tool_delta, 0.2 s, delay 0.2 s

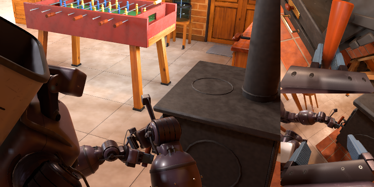R 23 589 926, -26 56 79, 86 -24 46, 94. L 44 898 1224, 92 34 18, 31 -39 -87, 23. Camera 1236, 0 44 90, 100 -1 0

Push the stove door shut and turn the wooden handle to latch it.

R500500500 L508483518500526526477
